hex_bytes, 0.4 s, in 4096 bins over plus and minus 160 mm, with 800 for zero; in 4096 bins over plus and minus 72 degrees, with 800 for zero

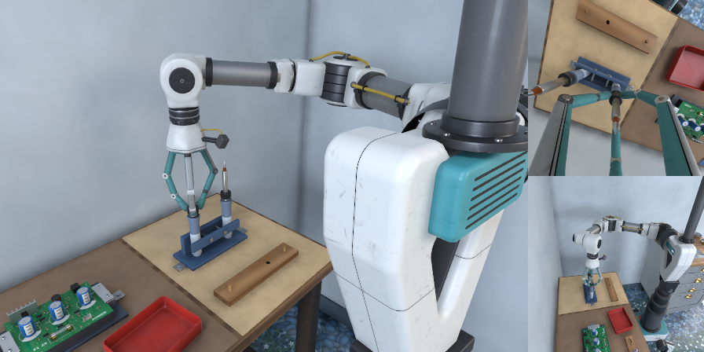R -158 423 704, 0 100 1, -75 0 -66, 21, tips 0 -17 199, 14 8 199, -15 8 199. Base. Camera 564, 0 44 90, 100 -1 0

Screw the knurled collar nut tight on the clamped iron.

8008008007F9802848F76800800800800800800800800800800800800
